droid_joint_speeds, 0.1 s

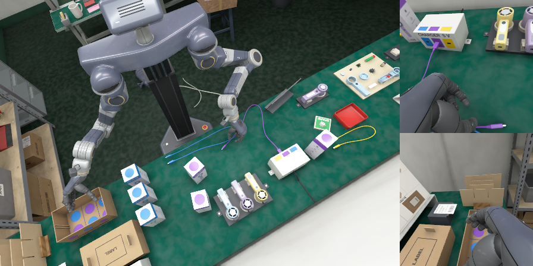R joints 94 39 -61 118 11 -84 90, 427 -518 246, 71 -2 -71, -3 -100 0, 93, tips 15 -7 124, 21 101 125, 3 101 125, -13 101 122, -27 98 106. L joints 86 55 -116 127 23 -79 100, 371 217 72, 5 -38 -92, -71 -66 24, 11, tips 15 -28 125, 15 -65 125, 7 -44 74, -10 -40 66, -21 -39 60. Torso joints 601. Base. Camera 766 -14 1111, -44 7 -90, 39 91 -12

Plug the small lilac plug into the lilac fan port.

[-0.01, 0.03, 0.02, 0.01, 0.02, -0.02, 0.01, 0.03, 0.000, 0.000, 0.000, 0.000, 0.000, 0.000, 0.000, 0.000, 0.000, 0.000, 0.000, 0.000, 0.000, 0.000, 0.000, 0.16, 0.14, -0.69, 0.22, -0.81, 0.43, 0.03, 0.88, 0.000, 0.000, 0.000, 0.000, 0.000, 0.000, 0.000, 0.000, 0.000, 0.000, 0.000, 0.000, 0.000, 0.000, 0.000, -0.008, 0.000, 0.000, 0.00]
